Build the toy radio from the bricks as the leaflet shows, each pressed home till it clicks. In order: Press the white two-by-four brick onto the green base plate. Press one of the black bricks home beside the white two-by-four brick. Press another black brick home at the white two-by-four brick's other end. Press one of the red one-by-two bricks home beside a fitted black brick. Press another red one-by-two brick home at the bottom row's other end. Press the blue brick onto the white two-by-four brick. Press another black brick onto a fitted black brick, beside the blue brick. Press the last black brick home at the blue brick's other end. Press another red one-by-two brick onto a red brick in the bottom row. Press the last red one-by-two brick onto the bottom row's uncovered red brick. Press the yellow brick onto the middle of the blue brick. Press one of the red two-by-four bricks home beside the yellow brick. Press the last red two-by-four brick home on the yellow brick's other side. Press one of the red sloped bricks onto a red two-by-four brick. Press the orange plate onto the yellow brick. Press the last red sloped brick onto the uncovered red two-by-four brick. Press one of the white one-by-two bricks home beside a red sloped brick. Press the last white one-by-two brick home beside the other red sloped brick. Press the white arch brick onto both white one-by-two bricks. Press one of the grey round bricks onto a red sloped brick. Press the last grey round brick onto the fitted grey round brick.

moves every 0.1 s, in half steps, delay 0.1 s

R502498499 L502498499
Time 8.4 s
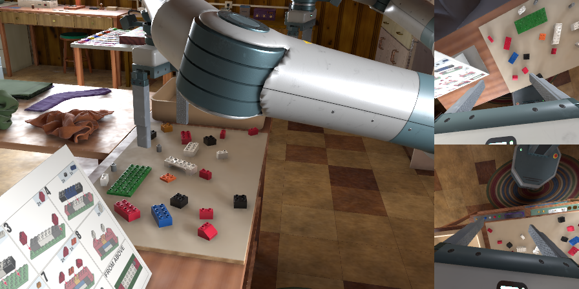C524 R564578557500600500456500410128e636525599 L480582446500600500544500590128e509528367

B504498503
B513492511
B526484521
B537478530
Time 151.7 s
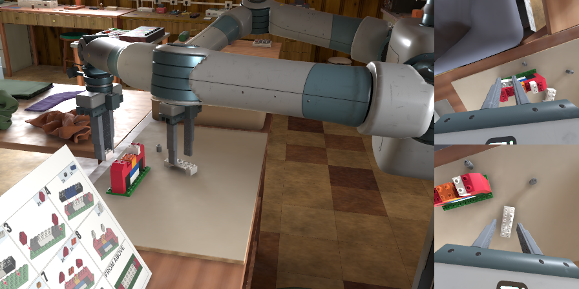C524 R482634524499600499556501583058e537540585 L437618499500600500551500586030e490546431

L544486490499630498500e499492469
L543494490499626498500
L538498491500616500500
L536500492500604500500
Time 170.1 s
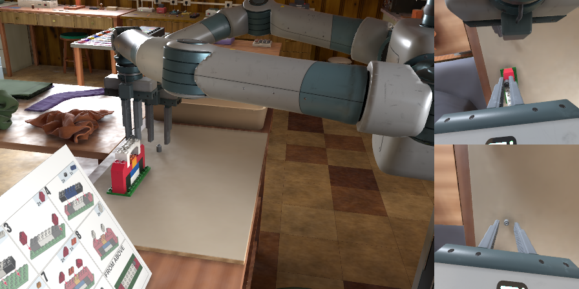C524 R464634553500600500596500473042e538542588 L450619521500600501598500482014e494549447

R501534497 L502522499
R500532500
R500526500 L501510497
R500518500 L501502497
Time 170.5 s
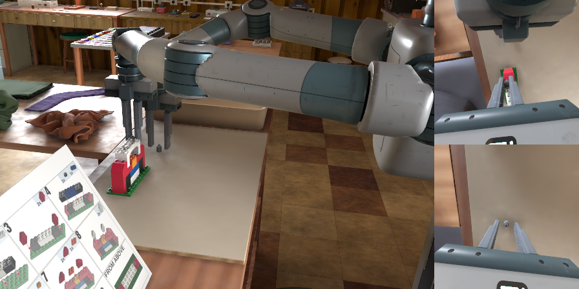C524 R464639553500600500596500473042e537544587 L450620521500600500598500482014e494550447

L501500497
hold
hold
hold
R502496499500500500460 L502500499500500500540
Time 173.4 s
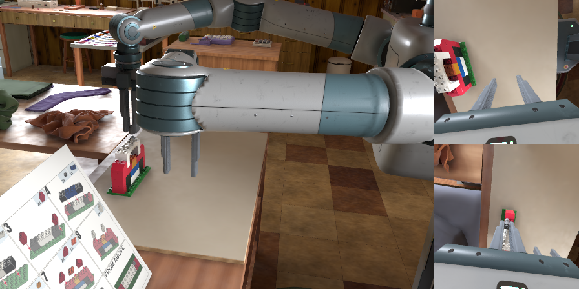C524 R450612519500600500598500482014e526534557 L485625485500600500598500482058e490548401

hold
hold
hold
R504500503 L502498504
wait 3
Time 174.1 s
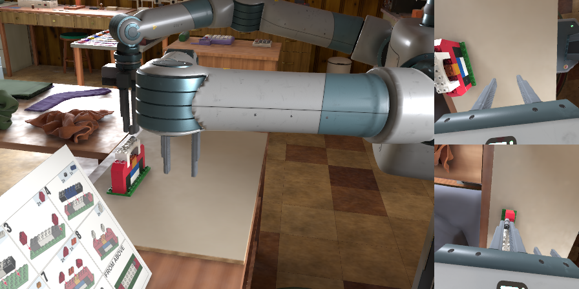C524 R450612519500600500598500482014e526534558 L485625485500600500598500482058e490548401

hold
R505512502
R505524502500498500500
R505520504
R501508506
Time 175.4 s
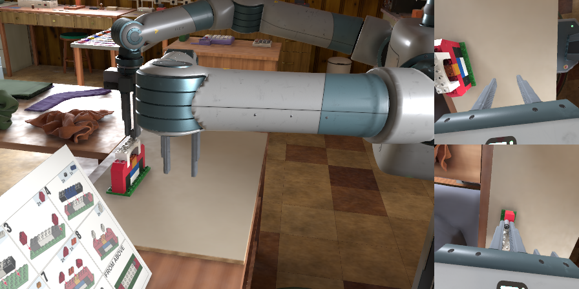C524 R450615519500600500598500483014e526535559 L485625485500600500598500482058e490549401

R504522500
R504520500
R504512500
R504504500
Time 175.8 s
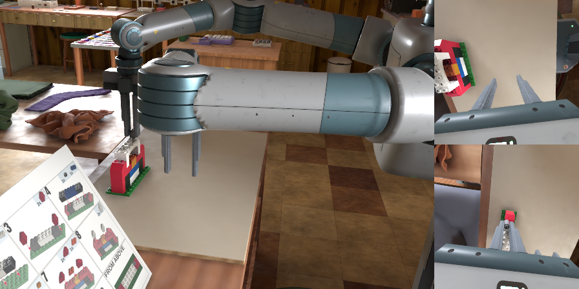C524 R450615519499600500598500482014e526536558 L486625485500600500598500481058e490548401

hold
R504502500
hold
hold
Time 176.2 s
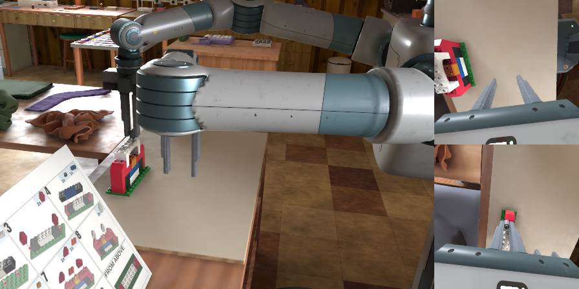C524 R450615519500600500598500482014e526536558 L485625485500600500598500481058e490549401

R504502500500500500540
R504502500500500500540
R504502500500500500540
hold
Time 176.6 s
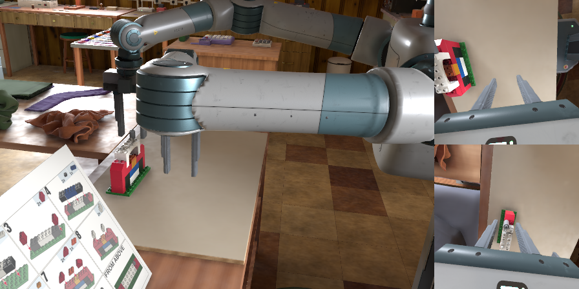C524 R450616519500600500598500482054e526536558 L485625485500600500598500482058e490549401

hold
hold
R503490501
R503478501
R505456502
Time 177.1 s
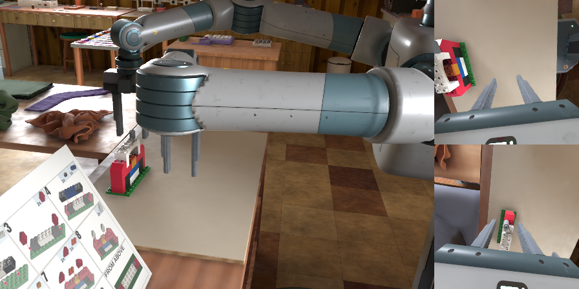C524 R450615519500600500598500482060e526536558 L485625485500600500598500482058e490548401

R509434504
R531420515
R558418532
R585430547
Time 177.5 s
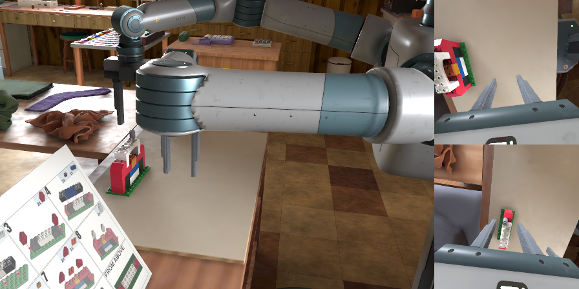C524 R452606520500600500598500482060e527531559 L485625485500600500598500482058e490548401

R598444554e557440596
R595458553e555452588 Le500496504
R585470547
R564480534
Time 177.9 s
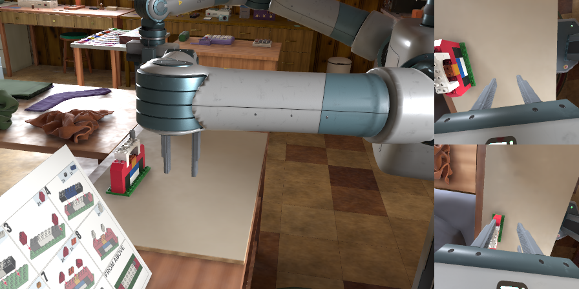C524 R466598528499600500598501482060e535521574 L485625486500600500598500481058e490548401

R541490521
R521494509
hold
hold
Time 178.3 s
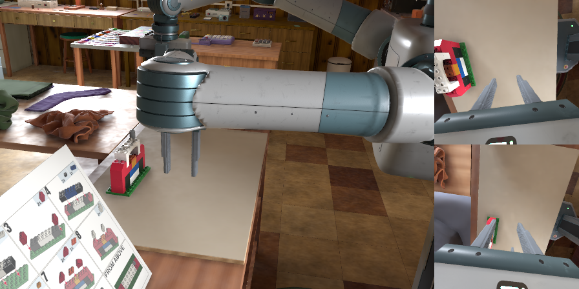C524 R472596531499600500598500482060e541518582 L485625486500600500598500482058e490548401

hold
hold
hold
hold
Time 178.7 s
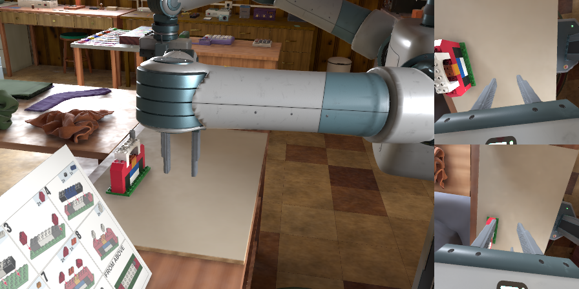C524 R472596531500600500598500482060e541518582 L485625486500600500598500481058e490548401

hold
hold
hold
hold
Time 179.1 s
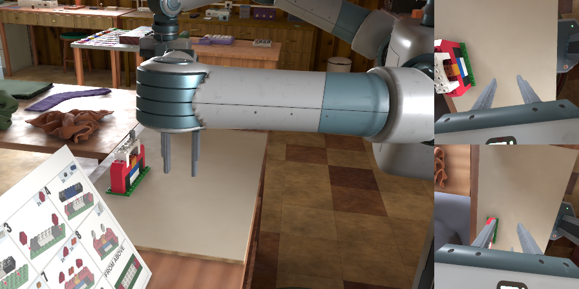C524 R472596531500600500598500482060e541518582 L485625486500600500598500481058e490548401

done
